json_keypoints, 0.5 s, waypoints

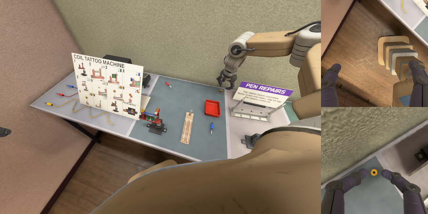R 414 -618 873, 11 -39 -91, -96 -26 0, 26, tips 0 -22 146, 0 21 146. L 283 297 1166, 0 0 -100, 0 -100 0, 126, tips 0 75 146, 0 -74 147. Base. Camera 89 -30 1357, 55 -23 -81, -38 -92 0
{"right": {"points": [401.0, -570.7, 982.4, 436.2, -611.5, 872.8, 392.0, -623.7, 872.7], "thumb": [0.0, -21.6, 145.9], "index": [0.0, 20.9, 146.5]}, "left": {"points": [283.2, 296.5, 1286.3, 283.1, 223.7, 1166.2, 283.1, 369.8, 1166.4], "thumb": [0.0, 74.6, 146.0], "index": [0.0, -74.0, 146.6]}, "base": [0.0, 0.0, 0.000]}

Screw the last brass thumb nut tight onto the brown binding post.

{"right": {"points": [400.2, -569.3, 943.1, 435.6, -609.7, 833.3, 391.1, -622.2, 833.3], "thumb": [0.0, -21.8, 146.0], "index": [0.0, 21.2, 146.6]}, "left": {"points": [283.2, 297.1, 1286.1, 282.9, 224.1, 1166.0, 282.9, 370.2, 1166.1]}, "base": [-0.1, -0.2, 0.000]}
